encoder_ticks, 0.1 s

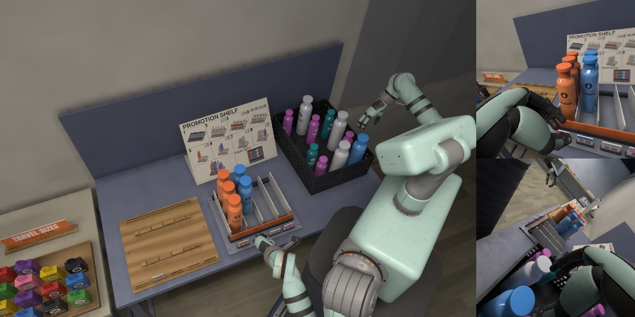R joints -21 54 41 100 138 -123 -27, 228 -525 304, 0 0 -100, 52 86 0, 54, tips 12 6 105, 21 73 106, 6 72 106. L joints -17 22 -25 139 33 -76 74, 289 106 226, 9 -57 -82, -99 -16 1, 13, tips 13 -27 104, 20 -52 106, 6 -52 105. Torso joints 440. Base. Camera 48 576 1348, 38 -49 -79, -80 -60 -1
1808,2661,2515,3182,3623,645,1738,54,12,6,105,21,73,106,6,72,106,1851,2294,1764,3629,2420,1184,2887,13,13,-27,104,20,-52,106,6,-52,105,440,0,0,2048

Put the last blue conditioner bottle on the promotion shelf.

1811,2656,2512,3179,3617,645,1732,54,13,6,105,20,72,106,6,73,106,1851,2294,1764,3629,2420,1183,2888,12,13,-27,104,20,-52,106,6,-52,105,440,0,0,2048
